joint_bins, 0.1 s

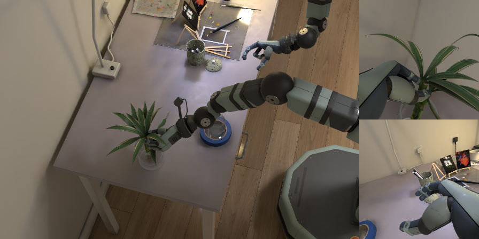R joints 102 37 15 128 -59 54 -26, 479 -123 148, 45 76 -47, 84 -54 -7, 57, tips 12 5 104, 20 74 105, 6 74 105, -9 34 56. L joints 103 -8 0 64 41 18 109, 736 281 181, 90 -8 -43, -9 -100 0, 1, tips 12 -29 105, 13 -49 106, 5 -37 62, -9 -34 56. Torso joints 726. Camera 345 965 1582, 19 -48 -86, -96 -29 -5

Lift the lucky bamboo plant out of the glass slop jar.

128 128 128 128 128 128 128 181 128 128 128 128 128 128 128 128 128 128 128 128 128 128 128 128 128 128 128 0 128 127 127 128 129 127 128 128 127 128 128 128 128
